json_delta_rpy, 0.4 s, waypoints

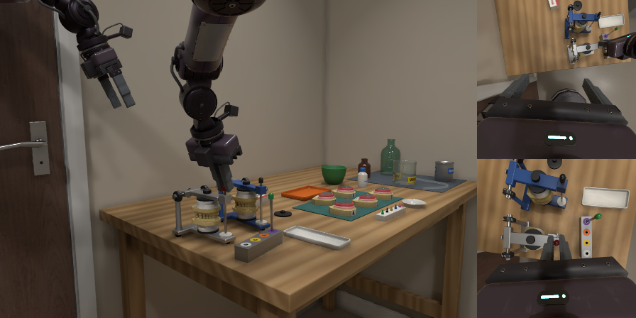R 582 -188 135, 42 2 -91, 4 -100 -1, 10. L 498 57 326, 38 -15 -91, -36 -93 0, 110. Camera -42 -687 299, 80 59 -13, 59 -81 -1

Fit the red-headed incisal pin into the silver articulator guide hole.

{"right": {"position": {"x": -0.1, "y": 1.0, "z": -2.4}, "grip": 0.24}, "left": {"position": {"x": 0.1, "y": 0.3, "z": -0.2}, "rotation": {"roll": -0.1, "pitch": 0.0, "yaw": 0.0}}}
